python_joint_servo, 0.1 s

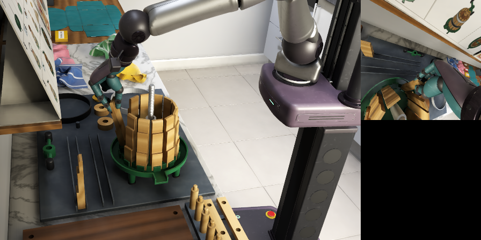R joints -45 47 -42 74 12 51 29, 628 159 203, -25 -4 -97, 91 -35 -22, 3, tips 15 32 124, 26 50 125, 5 50 125, -10 41 58, -20 38 54. Torso joints 752. Base. Camera 630 1134 791, -16 -83 -54, -99 14 7
arm.servo_j([-0.789, 0.812, -0.736, 1.298, 0.210, 0.899, 0.514])
arm.gripper.move(0.003)
arm.move_thumb(0.015, 0.032, 0.124)
arm.move_index(0.026, 0.050, 0.125)
arm.move_middle(0.005, 0.050, 0.125)
arm.move_ring(-0.010, 0.041, 0.058)
arm.move_little(-0.020, 0.038, 0.054)
torso.move(0.752)
base.move(0.000, 0.000, 0.000)

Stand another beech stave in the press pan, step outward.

arm.servo_j([-0.910, 0.720, -0.799, 1.525, 0.184, 0.654, 0.575])
arm.gripper.move(0.001)
arm.move_thumb(0.018, 0.060, 0.113)
arm.move_index(0.021, 0.039, 0.121)
arm.move_middle(0.004, 0.036, 0.118)
arm.move_little(-0.020, 0.038, 0.055)
